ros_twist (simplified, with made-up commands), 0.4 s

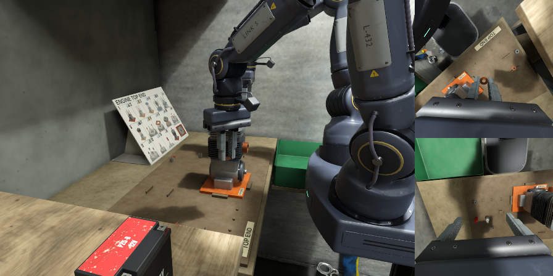R 409 -292 1051, 0 0 -100, -1 100 0, 102. L 387 126 990, 0 0 -100, 70 71 0, 18. Base. Camera 242 742 1242, 29 -91 -31, -95 -30 -1

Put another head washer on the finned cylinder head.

right_twist: {linear: {x: 0.001, y: -0.001, z: 0.000}, angular: {x: 0.00, y: 0.00, z: 0.00}}
right_gripper: {position: 0.102}
left_twist: {linear: {x: 0.088, y: -0.173, z: 0.136}, angular: {x: 0.00, y: 0.00, z: 0.00}}
left_gripper: {position: 0.015}
cmd_vel: {linear: {x: 0.000, y: 0.000}, angular: {z: 0.000}}
